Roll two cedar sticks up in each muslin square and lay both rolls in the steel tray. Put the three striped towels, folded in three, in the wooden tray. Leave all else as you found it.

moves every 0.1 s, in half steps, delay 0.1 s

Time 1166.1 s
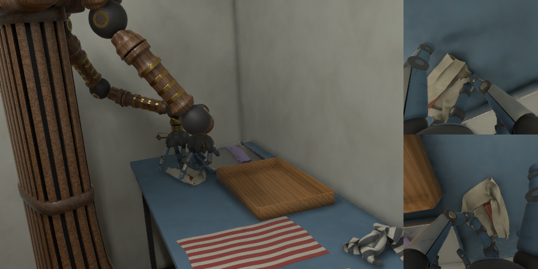C515 R483669718492599515422484560000t500496675i646500657m499514678r354500658e484583605 L458674754503600502455500589000t500510683i615500677m500492683r371497671e360572779

R499500502503502500500 Lt500470483m500536477r500503500
Lt500469482m500538475
R497498497500500500500
hold
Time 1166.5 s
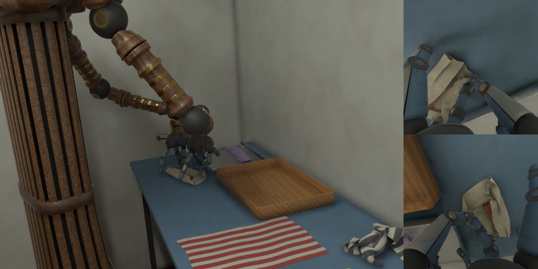C515 R483669718492598516422484560000t500496675i646500657m499514678r354500658e484584604 L458675755502600502455500589000t500510683i615500677m500492683r368498669e360572779

hold
L493504502t500470482i501500499m500537475r500502500
L493506505t500481489i508500496m500525484r498502498
L493506505t500501494i517500491m500500494r494502495
L492506504t500516496i522500487m500482496r489502491
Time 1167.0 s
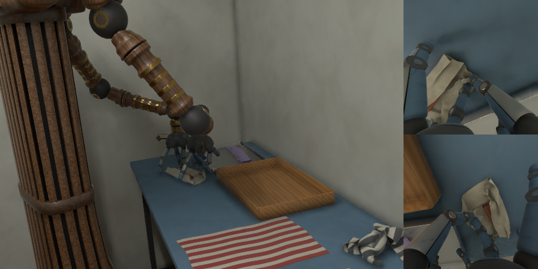C515 R483669718492598516422484560000t500496675i646500657m499514678r354500658e484584604 L457676756502600501455500589000t500510682i624500673m500491682r365498667e360572779

L492506504t500519498i518500488m500477499
L493504505t500520500i513500490m500478499r491502492
L495500503t500507499i509500493m500491500r493502494
L495498503499500502500t500501499r495501495
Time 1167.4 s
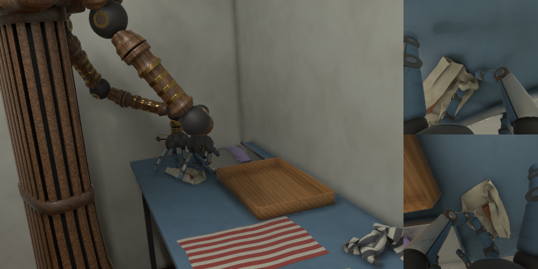C515 R482669718492598515422484560000t500496675i646500657m499514678r354500658e484584604 L456677757500600501454499589041t500531679i644500660m500470678r357500660e360572779

L496498505t500498500r495500495
L496500505m500501500r497499497
L496500505r497500498
L496498505r501500501
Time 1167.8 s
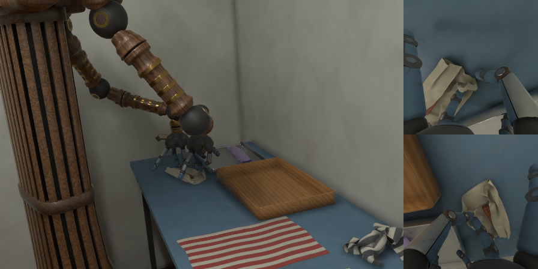C515 R482669718492598515422484560000t500496675i646500657m499514678r354500658e484584604 L456677758500600500454500589038t500529679i645500659m500471679r356500659e360572780

L496498505r498500498
L495500503
L496500502
hold
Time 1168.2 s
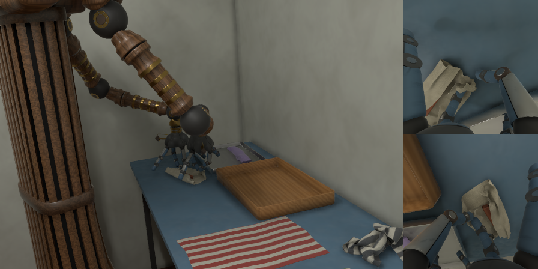C515 R482669718492598515422484560000t500496675i646500657m499514678r354500658e484584604 L455677759500600500454500589038t500529679i645500659m500471679r354500658e359572780

hold
hold
L498486499
L500476500
L499472502
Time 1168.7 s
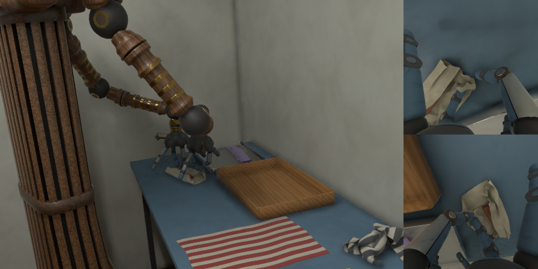C515 R483669718492598515422484560000t500496675i646500657m499514678r354500658e484584604 L455675759500600500454499589038t500529679i645500659m500471679r354500657e359571781

L500472500
L502472501
L500476503
L500484500
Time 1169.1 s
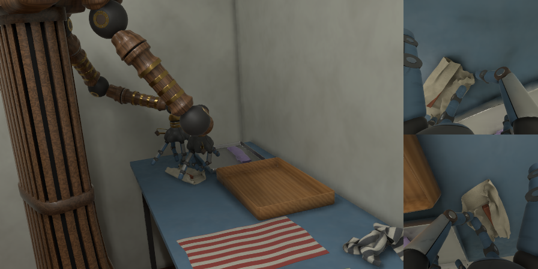C515 R483669718492598515422484560000t500496675i646500657m499514678r354500658e484584604 L455669760500600500454500589038t500529679i645500659m500471679r354500657e358569783

hold
hold
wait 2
L499498494500494500500t500495500m500505500
L503498490500488500500
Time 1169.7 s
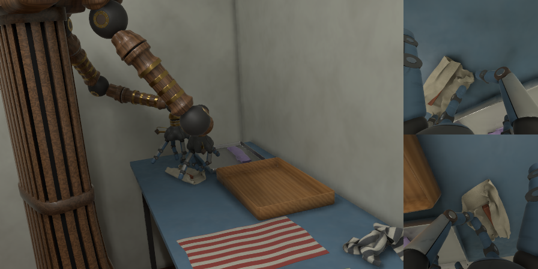C515 R483669718492598515422484560000t500496675i646500657m499514678r354500658e484584604 L455668760500600500454500589038t500529679i645500659m500471679r354500657e358569782

L506496487500482500500t500498499m500501499
L507496482500478500500t500495498i499500500m500507497r503500502
L508496478501476498500t500499500i501500499m500501500r501500500
L509498479501476498500i503500497r499500499e510512485
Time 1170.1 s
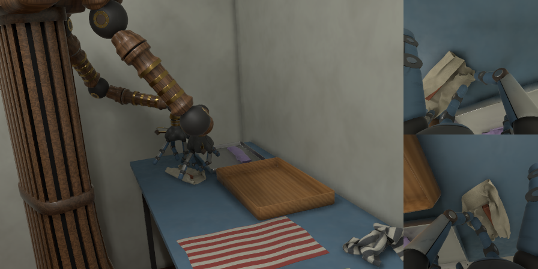C515 R483669718492598515422484560000t500496675i646500657m499514678r354500658e484584604 L457668756500600500439500579025t500522678i642500661m500478677r356500659e358573779

L508498481500476500500i503500497
L506500479500474500500i504500496
L507504482500474500500i505500496
L507508482500476500500i505500496
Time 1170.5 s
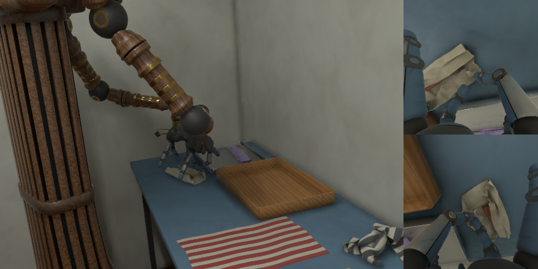C515 R483669718492598515422484560000t500496675i646500657m499514678r354500658e484584604 L459668752500600500424500566027t500523679i643500660m500476678r354500657e360576775

L507510482501476498500i503500497
L506512487501478498500
L503516490500486500500i501500499
L501520493i503500497
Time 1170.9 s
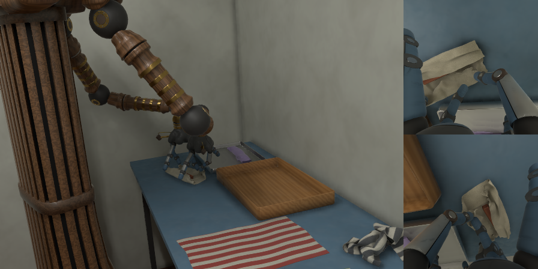C515 R483669718492598515422484560000t500496675i646500657m499514678r354500658e484584604 L461671749500600500415500553027t500523679i644500660m500476678r354500657e361580770

L498520496
L498520499i503500497
L497516500
L498510499
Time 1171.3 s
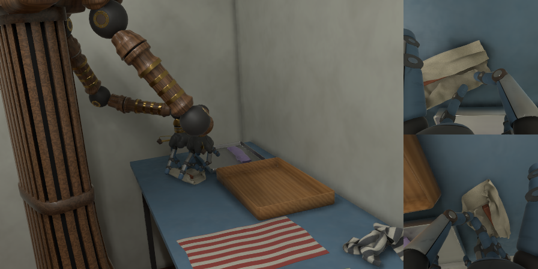C515 R483669718492598515422484560000t500496675i646500657m499514678r354500658e484584604 L461676749500600500415500553027t500523679i644500660m500476678r354500657e361581769

L498504499
hold
hold
Lt500495500i502500498m500504500
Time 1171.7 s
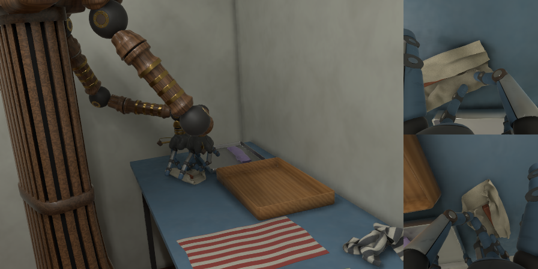C515 R483669718492598515422484560000t500496675i646500657m499514678r354500658e484584604 L461677749500600500415500553027t500523679i644500660m500476678r354500657e361581768

hold
Lt500495500m500504500
Lt500495500m500504500
Lt500495500m500504500
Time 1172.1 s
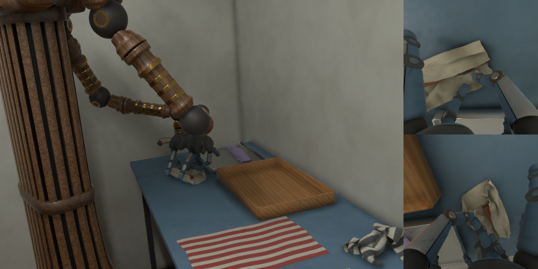C515 R483669718492598515422484560000t500496675i646500657m499514678r354500658e484584604 L461677749500600500415500553015t500516679i643500661m500481679r354500657e361581768

Lt500495500m500505500
Lt500495500m500505500
Lt500495500m500505500
Lt500495500m500505500
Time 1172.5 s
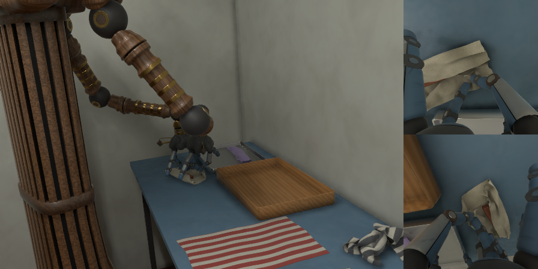C515 R483669718492598515422484560000t500496675i646500657m499514678r354500658e484584604 L461677749500600500415500553005t500511679i643500661m500486679r354500657e361581768

Lt500494500m500506500
Lt500494500m500506499
Lt500494500m500507501
Lm500508501
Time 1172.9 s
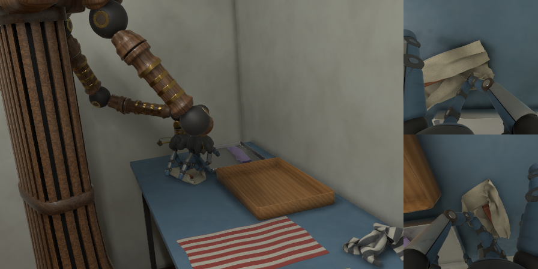C515 R483669718492598515422484560000t500496675i646500657m499514678r354500658e484584604 L461677749500600500415500553000t500506681i643500661m500490682r354500657e361581768

Lm500509499
Lt500488494i502500498m500515491r503500503
Lt500479489i498500501m500526483r507500506
Lt500472484i495500504m500535475r507500506
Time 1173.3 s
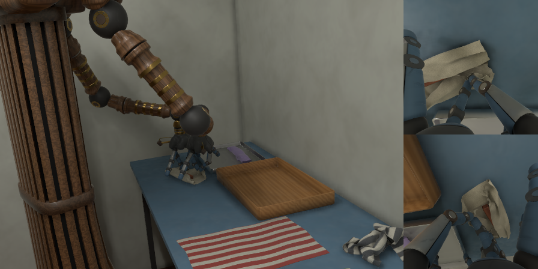C515 R483669718492598515422484560000t500496675i646500657m499514678r354500658e484584604 L461677749500600500415500553000t500506682i640500662m500492682r356500659e361581768

Lt500475486i493500505m500532478r508500506
Lt500474484i495500504m500535475r508500506
Li497500502
Li499500500m500536475r508500506
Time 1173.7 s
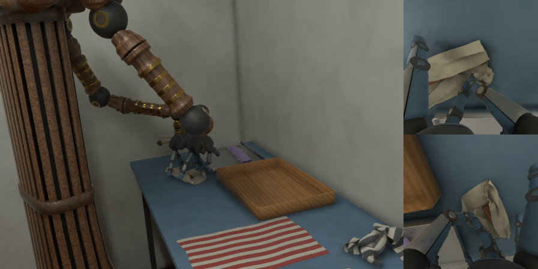C515 R483669718492598515422484560000t500496675i646500657m499514678r354500658e484584604 L461677749500600501415500553000t500504681i630500671m500492682r360500662e361581768

hold
Lr508500506
L496500499i504500497
Li505500497
